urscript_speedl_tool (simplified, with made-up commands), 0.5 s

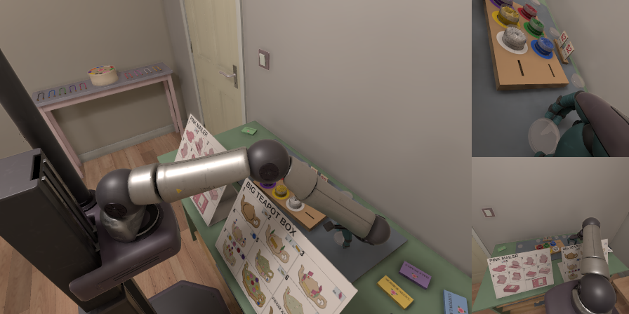R 320 780 503, 0 100 0, 14 0 99, 48, tips 15 16 124, 24 79 125, 6 78 125, -10 40 62, -21 40 56. Base. Camera 816, -4 62 78, 100 7 0

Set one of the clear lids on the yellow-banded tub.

speedl(in_tool([0.127, 0.118, -0.101, 0.00, 0.00, 0.00]), a=5)
rq_move(168)
set_thumb([0.002, 0.000, 0.000])
set_index([0.000, 0.000, 0.000])
set_middle([0.000, 0.000, 0.000])
set_ring([0.000, 0.001, -0.006])
set_little([-0.002, 0.002, -0.007])
set_base([0.000, 0.000, 0.000])
